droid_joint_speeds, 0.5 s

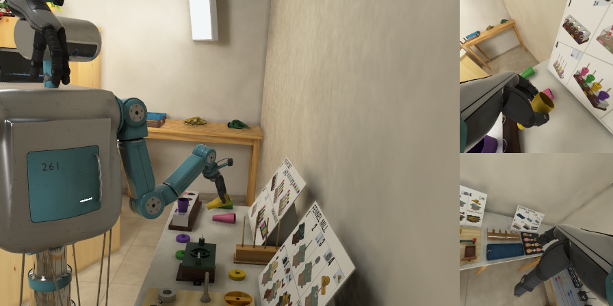R joints 122 32 -60 90 82 -115 54, 438 -177 611, 0 0 -100, 100 0 0, 96, tips 15 -12 123, 21 106 124, 4 106 125. L joints 13 3 85 122 -20 -91 47, 92 643 125, 32 15 -94, 69 -72 11, 35, tips 15 -21 124, 21 -72 126, 4 -70 125. Torso joints 429. Base. Camera 1221 -502 662, -68 70 -21, 70 71 7

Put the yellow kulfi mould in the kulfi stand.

[0.00, 0.00, 0.00, 0.00, 0.00, 0.00, 0.00, 0.00, 0.000, 0.000, 0.000, 0.000, 0.000, 0.000, 0.000, 0.000, 0.000, -0.17, -0.13, 0.69, 0.21, 1.25, 0.14, -0.37, 0.79, 0.000, 0.000, 0.000, 0.000, 0.000, 0.000, 0.000, 0.000, 0.000, 0.000, 0.000, 0.000, 0.000]
